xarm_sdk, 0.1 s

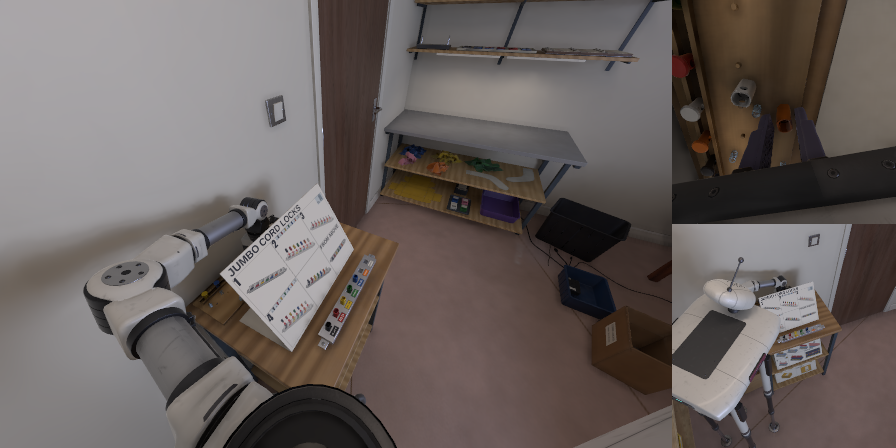R 804 91 40, -10 4 -99, -40 -91 0, 25. Base. Camera 251 -21 676, 72 -19 -66, -25 -97 0
arm.set_servo_cartesian([804.1, 90.5, 40.1, 179.9, 6.2, -23.8])
arm.set_gripper_position(190)
base.move(0.0, 0.0, 0.0)

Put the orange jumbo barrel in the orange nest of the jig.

arm.set_servo_cartesian([804.2, 90.3, 40.2, 179.8, 6.2, -23.8])
arm.set_gripper_position(0)
base.move(-0.1, -0.2, 0.0)
